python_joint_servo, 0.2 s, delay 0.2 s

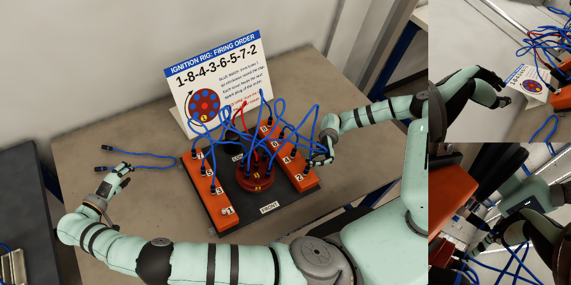R joints 70 49 -96 87 -21 94 -59, 361 -38 137, 0 100 4, -98 -1 20, 0, tips 11 32 105, 21 43 106, 4 43 106. L joints 81 85 -120 48 -104 -101 -88, 522 513 241, 49 -57 -66, -40 52 -75, 22, tips 13 -22 105, 20 -57 105, 5 -57 105. Torso joints 259. Base. Camera 4 460 1052, 52 -22 -83, -43 -90 -3
right.servo_j([1.229, 0.863, -1.673, 1.520, -0.367, 1.649, -1.025])
right.gripper.move(0.000)
right.move_thumb(0.011, 0.032, 0.105)
right.move_index(0.021, 0.043, 0.106)
right.move_middle(0.004, 0.043, 0.106)
left.servo_j([1.406, 1.483, -2.097, 0.845, -1.821, -1.758, -1.532])
left.gripper.move(0.022)
left.move_thumb(0.013, -0.022, 0.105)
left.move_index(0.020, -0.057, 0.105)
left.move_middle(0.005, -0.057, 0.105)
torso.move(0.259)
base.move(0.000, 0.000, 0.000)

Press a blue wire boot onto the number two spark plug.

right.servo_j([1.231, 0.877, -1.675, 1.544, -0.366, 1.629, -1.015])
right.gripper.move(0.013)
right.move_thumb(0.012, 0.023, 0.105)
right.move_index(0.020, 0.054, 0.106)
right.move_middle(0.006, 0.056, 0.105)
left.servo_j([1.409, 1.488, -2.098, 0.852, -1.824, -1.754, -1.536])
left.move_index(0.020, -0.057, 0.106)
